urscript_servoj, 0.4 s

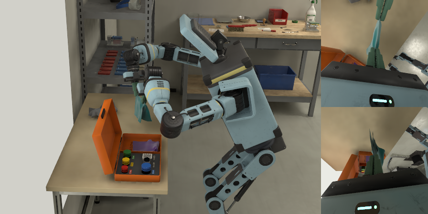R joints 126 21 -88 77 -61 80 -60, 542 -15 181, -17 44 -88, -90 -42 -4, 2. L joints 104 34 -56 113 -99 91 8, 496 75 180, 24 -40 -88, -91 -42 -5, 2. Torso joints 393. Base. Camera 379 2057 1052, 1 -91 -41, -100 -3 3
servoj([2.2072, 0.3705, -1.5300, 1.3478, -1.0585, 1.4046, -1.0406]) # right
rq_move(250) # right
servoj([1.8140, 0.5847, -0.9835, 1.9794, -1.7221, 1.5931, 0.1435]) # left
rq_move(250) # left
set_torso([0.393])
set_base([0.000, 0.000, 0.0000])

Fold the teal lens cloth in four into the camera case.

servoj([2.2192, 0.3733, -1.5322, 1.3792, -1.0727, 1.3743, -0.9744]) # right
rq_move(251) # right
servoj([1.8171, 0.6069, -0.9694, 1.9705, -1.6917, 1.6010, 0.0784]) # left
rq_move(255) # left
